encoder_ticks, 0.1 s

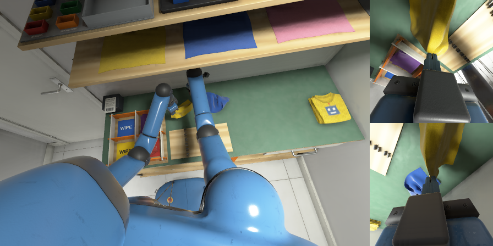R joints -3 38 63 0 -101 -135, 651 -182 147, 0 0 -100, 67 74 0, 2. L joints -27 33 76 0 -109 -31, 560 -33 168, 0 0 -100, -85 -53 0, 2. Torso joints 722. Base. Camera 111 -157 1044, 39 6 -92, -10 -99 -11
2011,2482,2770,2050,894,516,2,1737,2423,2916,2048,803,1697,2,722,0,0,2048

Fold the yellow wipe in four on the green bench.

2011,2479,2752,2050,915,516,1,1737,2420,2898,2048,824,1698,0,746,0,0,2048
